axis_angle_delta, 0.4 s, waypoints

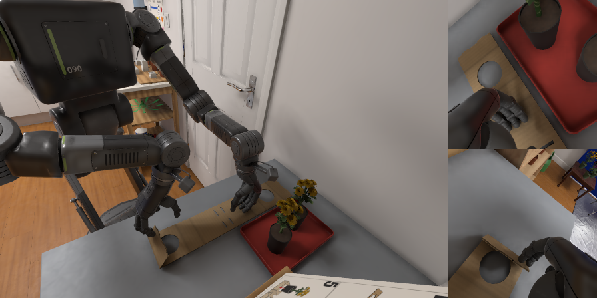R 447 -52 834, 12 24 -96, -23 -94 -26, 63, tips 15 11 124, 24 88 125, 7 91 125, -10 40 66, -21 39 59. L 556 147 809, -9 -53 -84, -25 -81 54, 36, tips 15 -21 124, 21 -72 126, 4 -72 125, -12 -73 122, -28 -75 109. Base. Camera 775 -229 1339, -51 64 -58, 75 66 6

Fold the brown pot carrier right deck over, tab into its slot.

right position: -0.8 -4.0 0.9; rotation: 0.97 -0.24 0.04 10.7; gripper: 5.7; thumb: 0.0 0.0 0.0; index: 0.0 -0.5 0.0; middle: 0.0 -0.7 0.0; ring: 0.0 0.0 0.0; little: 0.0 0.0 0.0
left position: -0.3 -0.1 -0.8; rotation: -0.73 0.69 0.05 0.6; gripper: 4.4; thumb: 0.0 0.0 0.0; index: 0.0 -0.2 0.0; middle: -0.1 -1.4 0.3; ring: 0.0 0.0 0.0; little: 0.0 0.0 0.0
base: 0.0 0.0 0.0
